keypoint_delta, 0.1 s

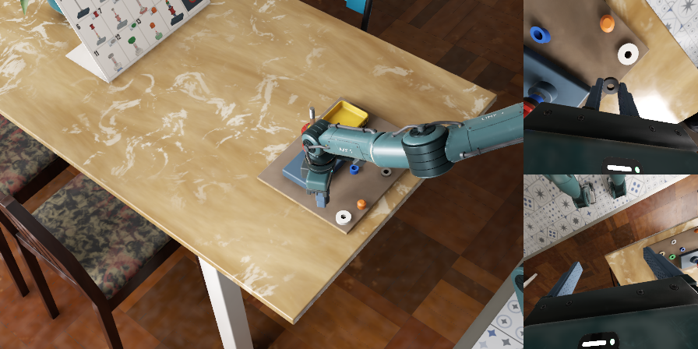R 507 1209 1313, 0 100 0, -79 0 -61, 110. L 2 1516 1144, 0 100 0, -26 0 -96, 27. Camera 1573, -7 78 63, 100 9 0

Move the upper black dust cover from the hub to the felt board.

R500500500 L500529499507500527493499475
